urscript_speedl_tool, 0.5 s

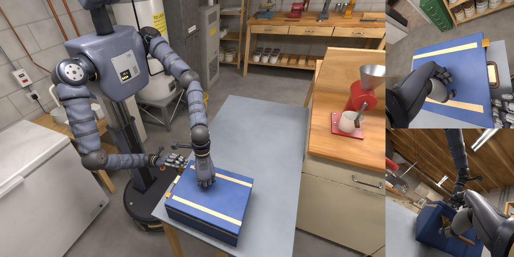R -112 758 620, 84 34 -42, 30 -94 -15, 77, tips 15 1 124, 21 93 126, 4 93 125, -13 94 122, -27 92 108. L -26 714 516, -3 95 33, -9 -33 94, 20, tips 15 -29 124, 21 -63 125, 4 -64 125, -13 -65 122, -28 -67 109. Base. Camera 854, -6 64 77, 100 9 0

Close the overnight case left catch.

speedl(in_tool([0.000, 0.035, -0.020, -0.02, 0.00, 0.00]), a=5) # right
rq_move(149) # right
set_thumb([0.003, 0.060, -0.003]) # right
set_index([-0.002, -0.028, 0.001]) # right
set_middle([0.000, -0.016, 0.000]) # right
set_ring([0.000, -0.011, 0.000]) # right
set_little([0.002, -0.010, 0.003]) # right
speedl(in_tool([0.000, 0.000, 0.000, 0.00, 0.00, 0.00]), a=5) # left
rq_move(161) # left
set_thumb([0.000, 0.000, 0.000]) # left
set_index([0.000, 0.000, 0.000]) # left
set_middle([0.000, 0.000, 0.000]) # left
set_ring([0.000, 0.000, 0.000]) # left
set_little([0.000, 0.000, 0.000]) # left
set_base([0.000, 0.000, 0.000])
